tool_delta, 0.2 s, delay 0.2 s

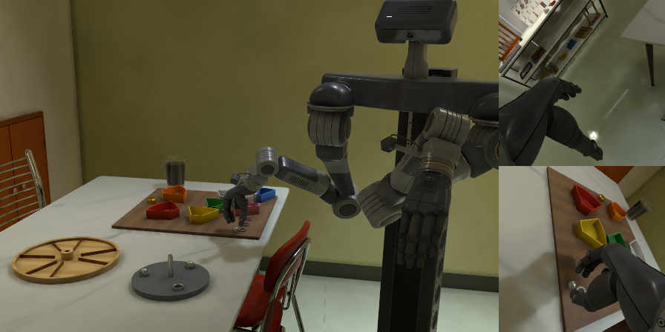R -36 574 1574, 0 100 0, -71 0 71, 29, tips 15 25 124, 24 68 125, 6 69 125, -10 40 66, -22 39 60. L 306 384 918, 0 100 0, 52 0 85, 96, tips 15 12 123, 21 -106 124, 4 -106 125, -12 -107 122, -28 -104 102. Base. Camera 627, 0 25 97, 100 -1 0

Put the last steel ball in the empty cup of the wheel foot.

R499499523501500501501t500501500m500500500r500500500l500501500 L500500500 B500500500
